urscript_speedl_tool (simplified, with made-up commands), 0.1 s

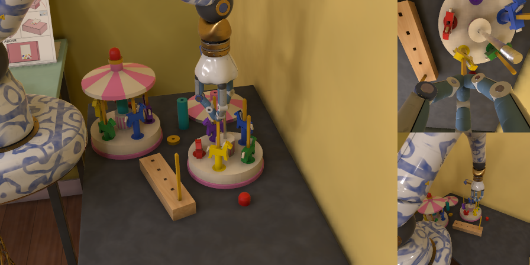R 17 571 948, 0 100 0, 97 0 -26, 0, tips 0 -6 147, 5 3 146, -6 3 146. Base. Camera 759, -2 55 84, 100 4 0

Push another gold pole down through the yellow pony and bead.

speedl(in_tool([0.003, -0.001, 0.042, 0.00, 0.00, 0.00]), a=5)
rq_move(255)
set_thumb([0.000, 0.000, 0.000])
set_index([0.000, 0.000, 0.000])
set_middle([0.000, 0.000, 0.000])
set_base([0.000, 0.000, 0.00])
